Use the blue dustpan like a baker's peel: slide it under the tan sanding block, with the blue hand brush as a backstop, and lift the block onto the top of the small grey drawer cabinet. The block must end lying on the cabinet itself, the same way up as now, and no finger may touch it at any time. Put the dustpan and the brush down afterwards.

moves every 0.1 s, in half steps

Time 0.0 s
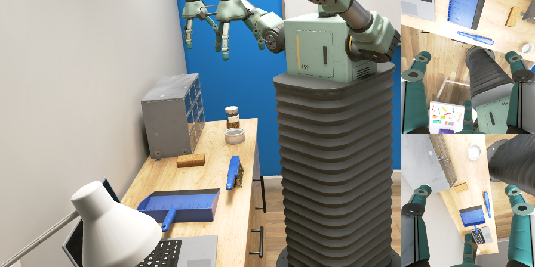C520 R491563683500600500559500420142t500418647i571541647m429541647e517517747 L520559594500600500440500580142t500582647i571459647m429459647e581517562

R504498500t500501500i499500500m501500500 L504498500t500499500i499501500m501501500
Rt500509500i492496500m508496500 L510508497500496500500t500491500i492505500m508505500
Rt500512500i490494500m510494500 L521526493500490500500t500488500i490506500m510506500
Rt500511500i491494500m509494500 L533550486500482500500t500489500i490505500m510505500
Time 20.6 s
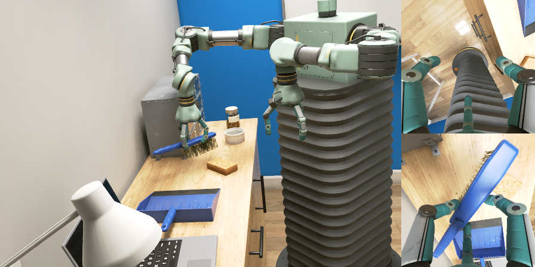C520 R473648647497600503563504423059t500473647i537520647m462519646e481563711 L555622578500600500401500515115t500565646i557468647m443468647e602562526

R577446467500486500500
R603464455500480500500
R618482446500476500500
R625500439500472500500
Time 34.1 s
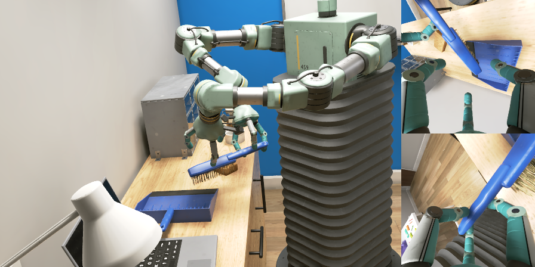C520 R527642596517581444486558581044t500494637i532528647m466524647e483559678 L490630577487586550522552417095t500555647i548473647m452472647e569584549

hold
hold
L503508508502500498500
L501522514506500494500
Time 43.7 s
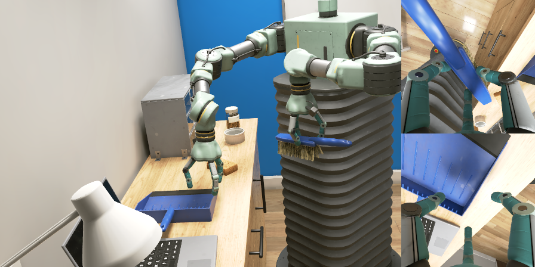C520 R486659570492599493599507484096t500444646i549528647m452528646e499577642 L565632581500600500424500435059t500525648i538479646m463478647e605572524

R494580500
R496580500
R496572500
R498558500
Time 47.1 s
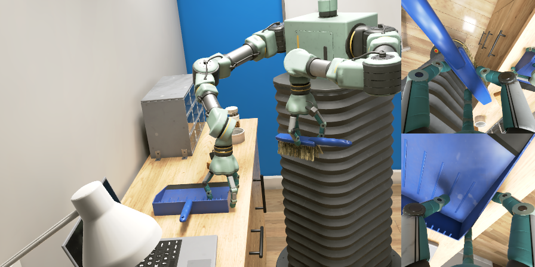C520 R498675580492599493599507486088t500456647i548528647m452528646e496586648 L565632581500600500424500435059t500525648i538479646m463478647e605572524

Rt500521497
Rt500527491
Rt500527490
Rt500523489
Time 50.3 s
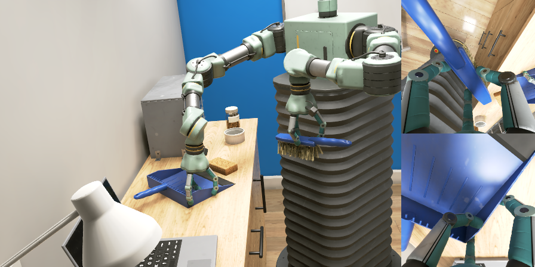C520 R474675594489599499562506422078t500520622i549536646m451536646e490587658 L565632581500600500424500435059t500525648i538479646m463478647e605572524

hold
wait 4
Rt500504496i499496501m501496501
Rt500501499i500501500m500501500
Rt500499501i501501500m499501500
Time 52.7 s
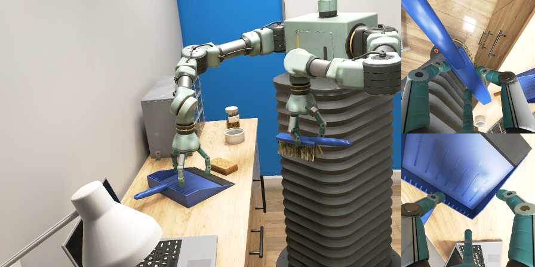C520 R468657596492600497571504430108t500444647i556533647m444533647e486576663 L565632581500600500424500435059t500525648i538479646m463478647e605572524

R406456549495446486500i494497500m506496500
R404472551495444484500i494496500m506496500
R410484548495446486500i495497500m505497500
R429494537497456488500
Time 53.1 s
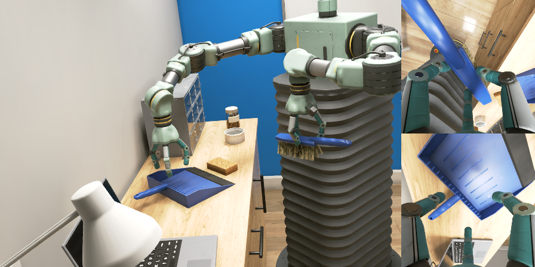C520 R454653604502600494588495454098t500444647i550529647m450529647e484575669 L565632581500600500424500435059t500525648i538479646m463478647e605572524

R450498528497468492500
R473498516498480496500
hold
hold
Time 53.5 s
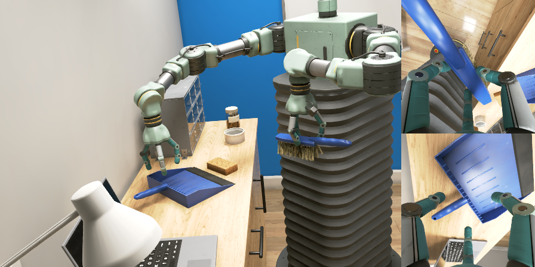C520 R449653606506600493593492464097t500444647i549529647m451528647e485576668 L565632581500600500424500435059t500525648i538479646m463478647e605572524

R502498504
hold
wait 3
R502514502
R502534502
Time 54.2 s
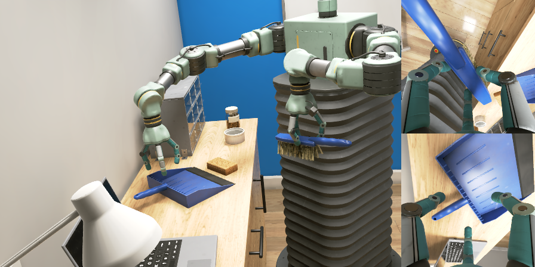C520 R448653607506600493593492464097t500444647i549529647m451528647e485577667 L565632581500600500424500435059t500525648i538479646m463478647e605572524

R502558500
R504572498
R504580498
R508580499
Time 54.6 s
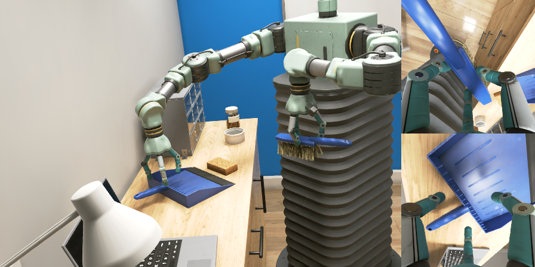C520 R448664606506600493593492464097t500444647i549529647m451528647e487584664 L565632581500600500424500435059t500525648i538479646m463478647e605572524

R508570499
R508556499
R506536500
hold
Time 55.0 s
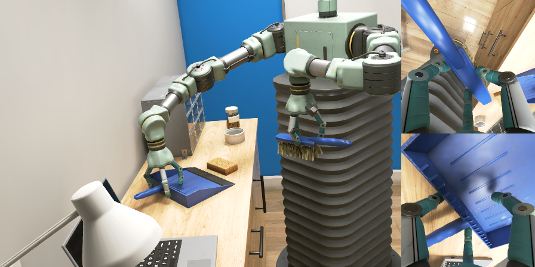C520 R449674605506600493593492464097t500444647i549528647m451528647e490592659 L565632581500600500424500435059t500525648i538479646m463478647e605572524

hold
hold
R506496504
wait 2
Ri492495500
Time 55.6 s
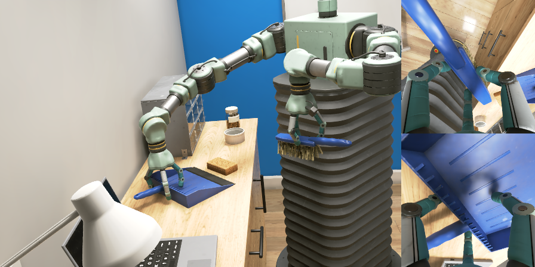C520 R449675605506600493593492464096t500444647i549528647m451528647e491593659 L565632581500600500424500435059t500525648i538479646m463478647e605572524

Ri487493501
Ri491495502
Ri485491498
Ri485491497
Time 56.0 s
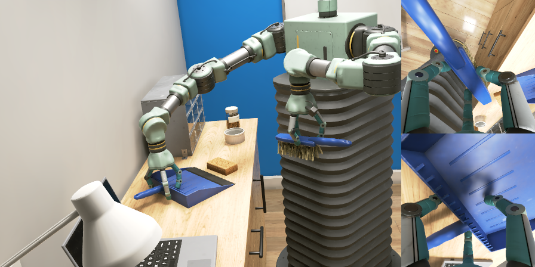C520 R449675605506600493593492464085t500444647i534520647m451528647e491592659 L565632581500600500424500435059t500525648i538479646m463478647e605572524

Ri485491497
Ri486492495
Ri486492495
Ri487492494
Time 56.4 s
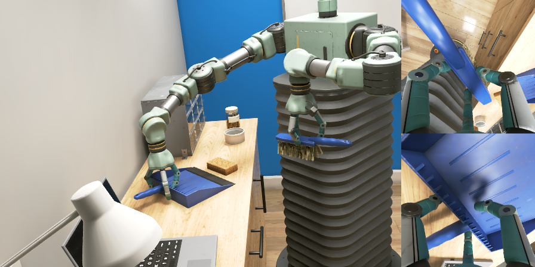C520 R449675605506600493593492464072t500444647i517510642m451528647e491592659 L565632581500600500424500435059t500525648i538479646m463478647e605572524

Ri487492493
Ri488493492
Ri488493491
Ri489494491
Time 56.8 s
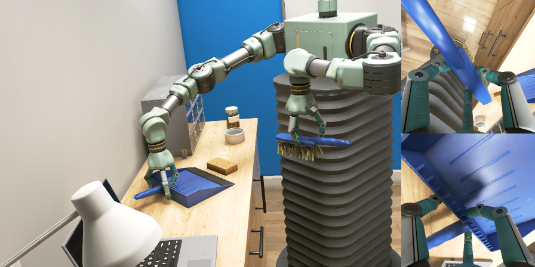C520 R449675605506600493593492464061t500444647i502501632m451528647e491592659 L565632581500600500424500435059t500525648i538479646m463478647e605572524

Ri489494490
Ri490494489
Ri490495489
Ri491495489
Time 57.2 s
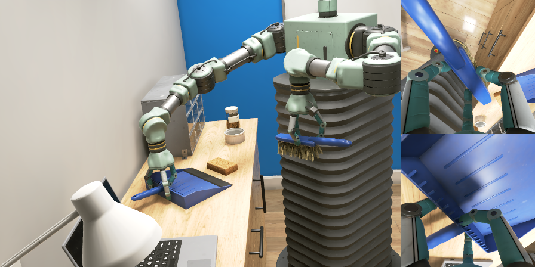C520 R449675605506600493593492464065t500444647i492495622m451528647e491592659 L565632581500600500424500435059t500525648i538479646m463478647e605572524

R506494506i492495488
Ri492495488
Ri492496488
R506494504t500502500i492496488m502502500
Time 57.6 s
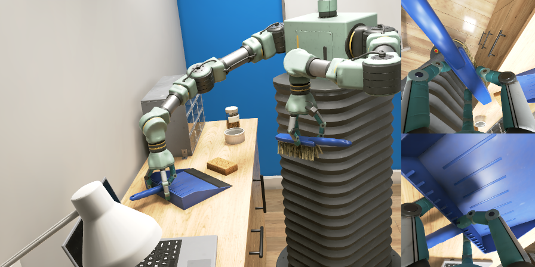C520 R449675606505600493593492464069t500442647i489494618m449526647e490592660 L565632581500600500424500435059t500525648i538479646m463478647e605572524

Ri492496488
Ri493496488m504503500
hold
R499488508 L495502510500500498500
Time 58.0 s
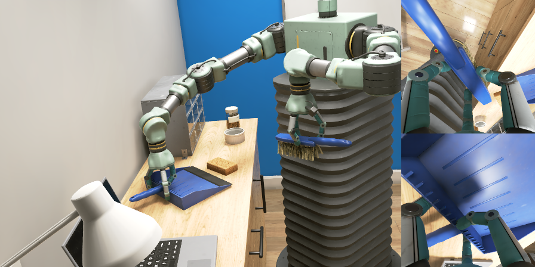C520 R449675605505600493593492464070t500442647i488493616m448525646e490592660 L565632581500600500424500435059t500525648i538479646m463478647e605572524

R491476515500504500500 L480510523504500494500
R478464528500508502500 L461522541507500490500
R465456542498512504500 L442532560511500487500
R466452550498514504500 L424536575513500485500
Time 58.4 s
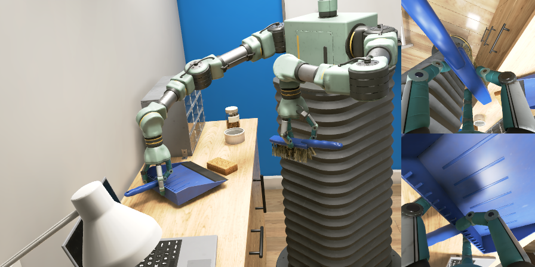C520 R445671609503600492592494460071t500442647i488493615m448525646e488590663 L558636588505600504424507435059t500525648i538479646m463478647e598575527

R478448549496516504500 L414538586515500483500
R493454538 L407536592517500481500
R502468524498508502500 L403534593517500481500
R505482510500504500500 L401530593517500481500
